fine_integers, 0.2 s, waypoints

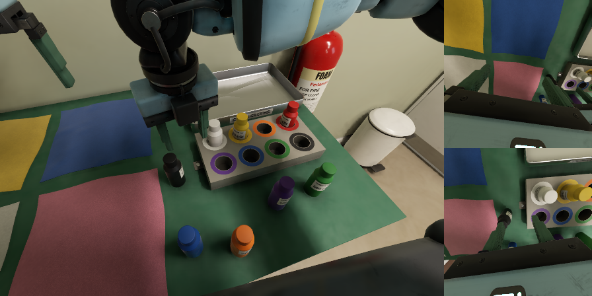R 466 1 122, 4 1 -100, 26 -97 0, 57. L 537 227 221, 0 0 -100, 0 -100 0, 110. Base. Head -12 52. Camera 221 -16 389, 60 -13 -79, -21 -98 0
46564,63,12209,-31085,-4105,-704,5684,53683,22665,22108,-31411,-15,13,11000,0,0,0,-2104,9062

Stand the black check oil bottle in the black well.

45663,2822,11810,-31039,-4234,-142,5684,53688,22663,22124,-31415,-15,7,11000,-2,1,0,-2103,9062
